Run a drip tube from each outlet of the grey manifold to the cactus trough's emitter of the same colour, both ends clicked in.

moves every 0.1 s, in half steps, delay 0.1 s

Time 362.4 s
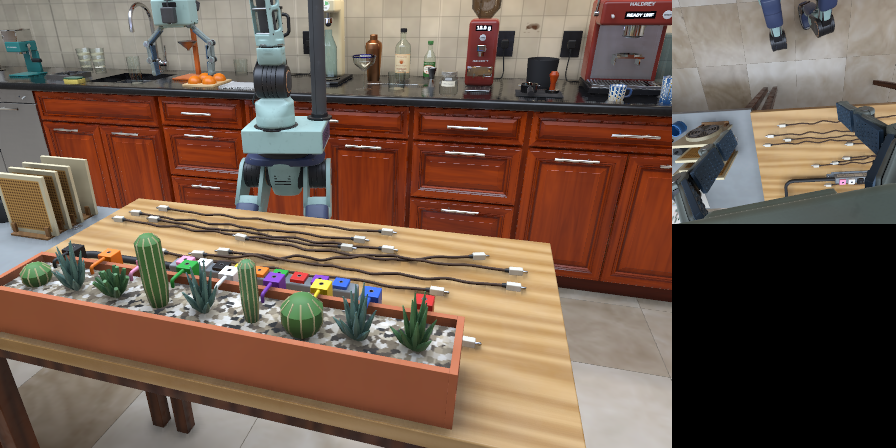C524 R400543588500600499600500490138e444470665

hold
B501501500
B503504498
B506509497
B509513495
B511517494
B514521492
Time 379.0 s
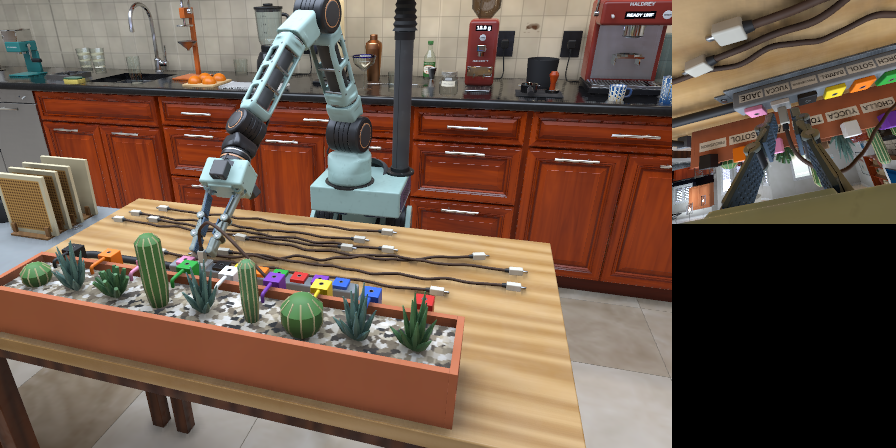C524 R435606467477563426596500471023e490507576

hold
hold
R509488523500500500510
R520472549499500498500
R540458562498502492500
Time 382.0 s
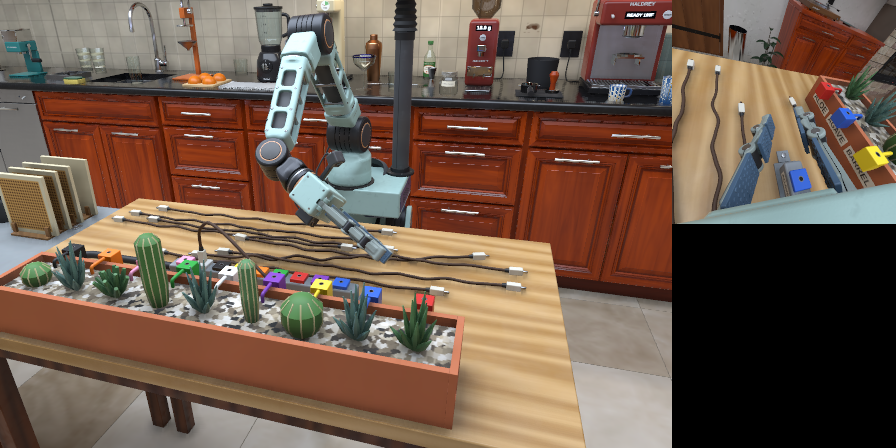C524 R521600443569543441461453420033e488519555

R568508450544514480500
R561514447544516483500
R554524439543518486500
R544530434538520489500
R525536436526516493500
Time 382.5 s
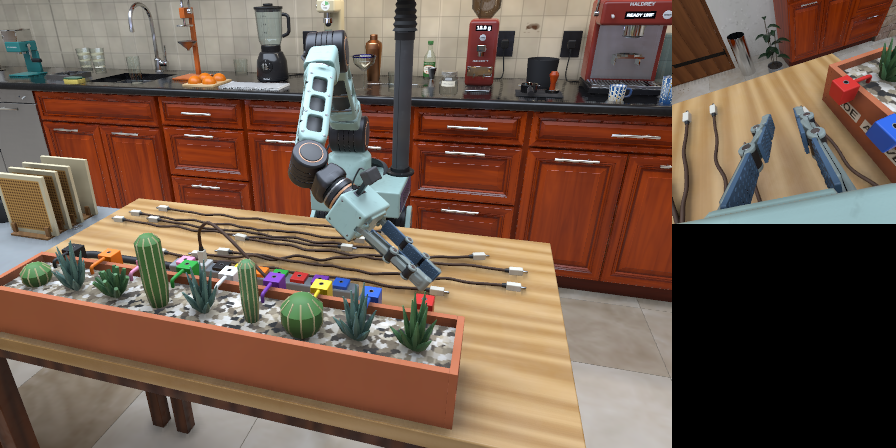C524 R538605428568555452445494416033e498529541

R507540442514510496500
R495536454
R494524471
R493510485
hold
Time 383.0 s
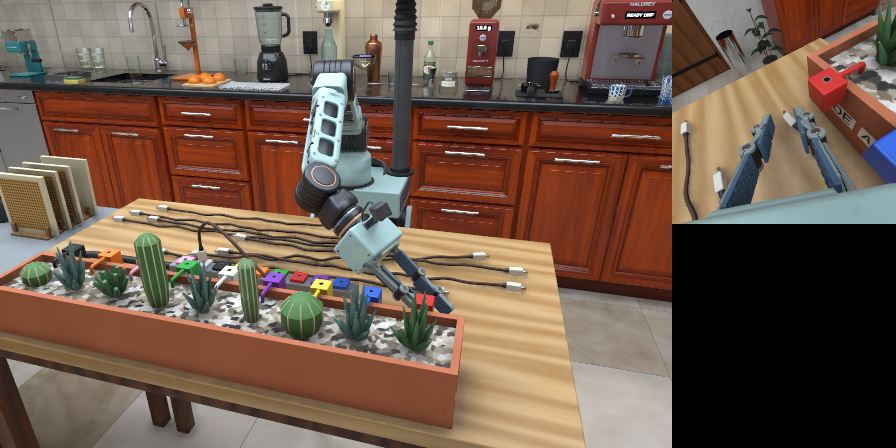C524 R538612417567557453442500418033e500540532

hold
hold
R510518489497500495500
R517534482493498492500
R514540485496498493500
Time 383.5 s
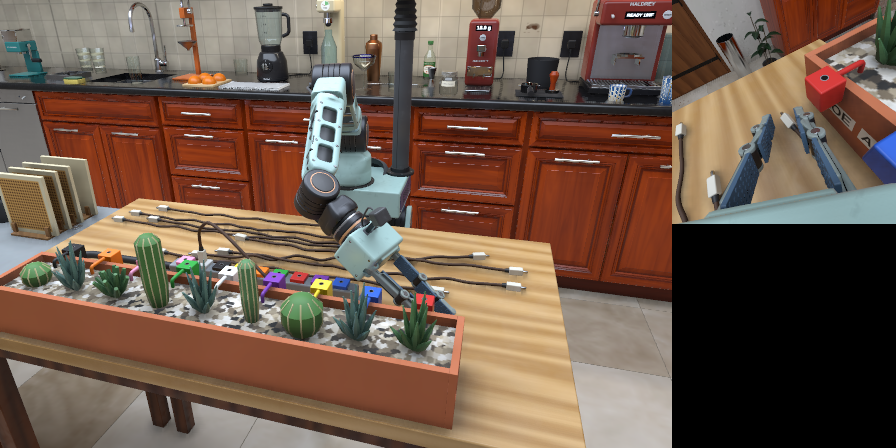C524 R540616415569554452442500418033e499544530

R506528491
R504516495
hold
hold
R503514498500502500490
R503514498500500500490
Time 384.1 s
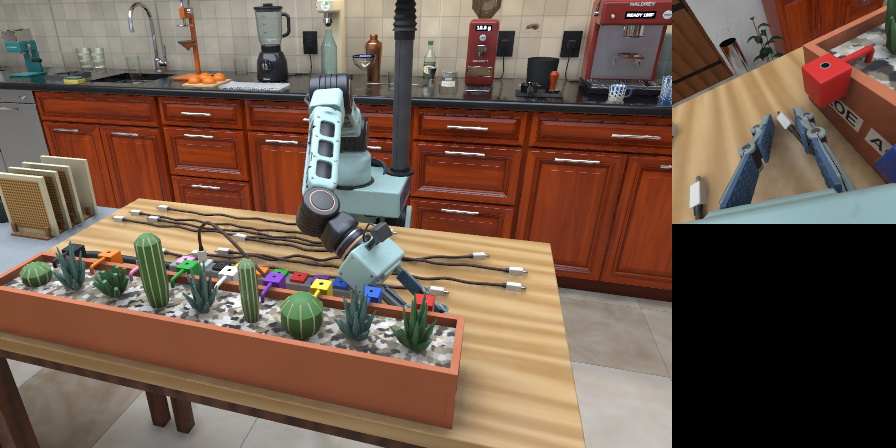C524 R541618414570552451443500418033e498547529

R502514499501500502490
R499514498502500503474
R500514500
hold
hold
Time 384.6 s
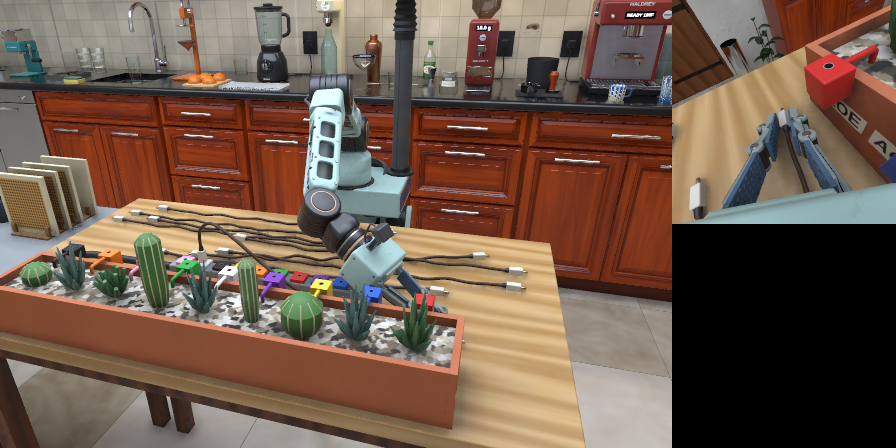C524 R541619414570552451443500418016e498547529

hold
hold
hold
hold
R497514499501502502517
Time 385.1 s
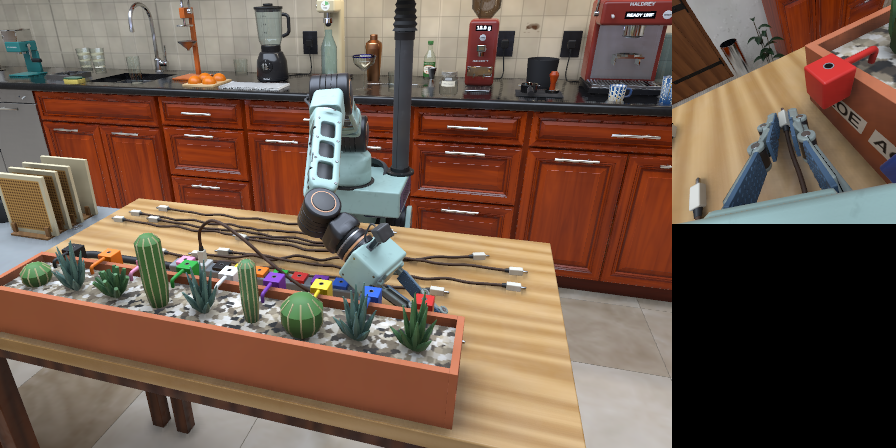C524 R541619414570552451443500418016e498547529

hold
hold
hold
hold
hold
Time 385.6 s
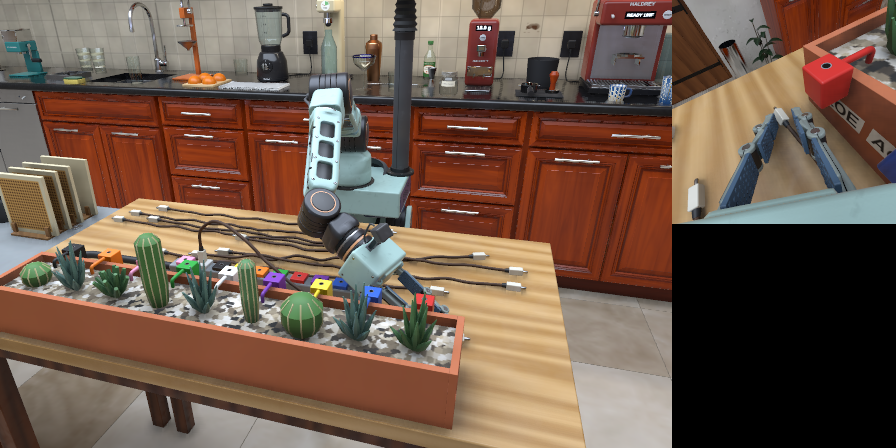C524 R541619414570551450442499418031e498547529

hold
hold
hold
hold
R500502500
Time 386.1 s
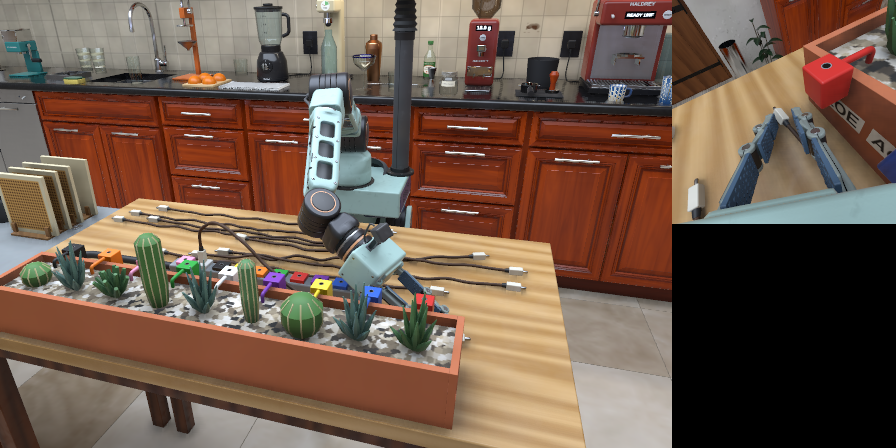C524 R541619414570551450442499418031e498547529

R499490503
R493476511
R487468517
R489480513
hold
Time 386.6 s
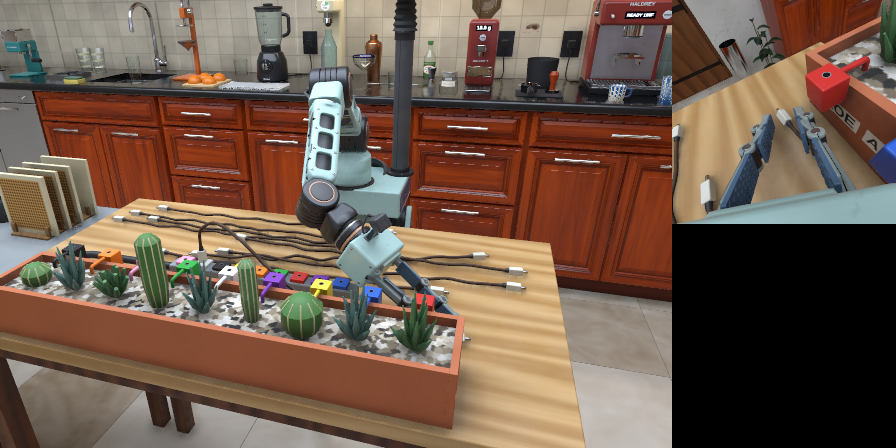C524 R540614416569552450442500418033e497543531

hold
hold
R513506490502500503500
R525514483506502506500
R524520486506502506500
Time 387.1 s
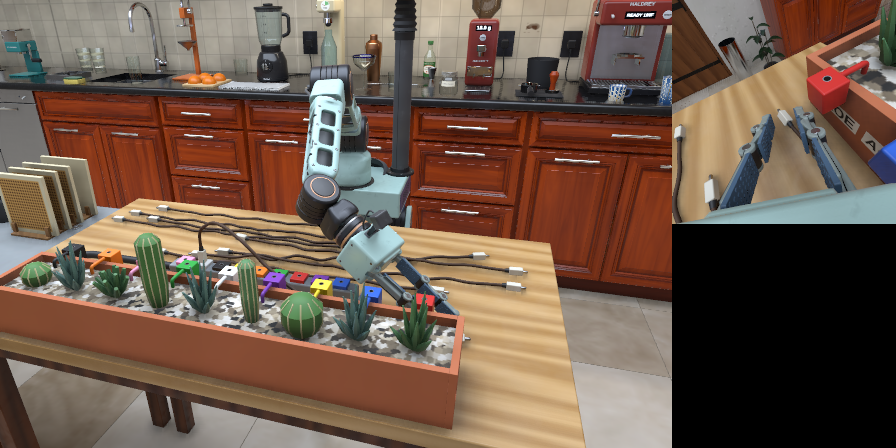C524 R542615415568555452442500419033e500544530

R511520491503502505500
R502514496
hold
hold
hold
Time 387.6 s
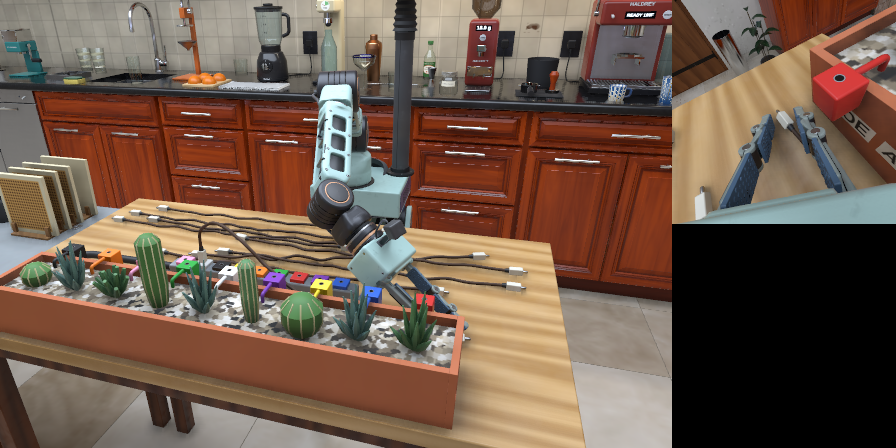C524 R544618414566557452441500419033e502545529

R500500500500500500467
hold
hold
hold
hold
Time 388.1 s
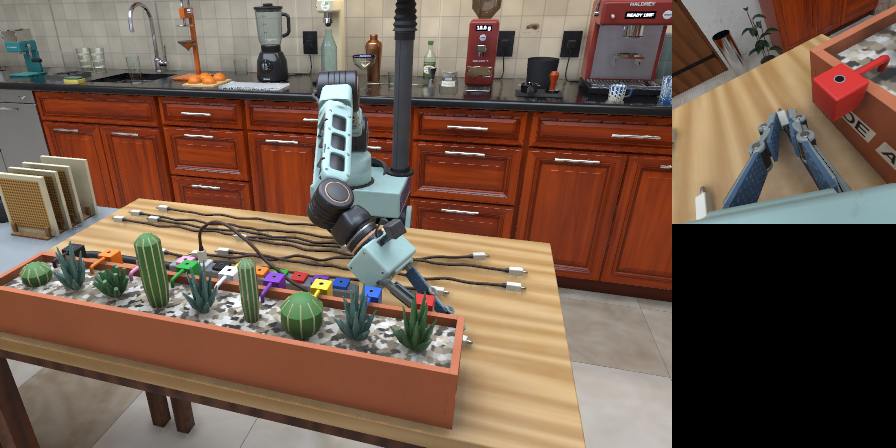C524 R544618414566557452441500419013e502545529

hold
hold
hold
hold
hold
R497472502
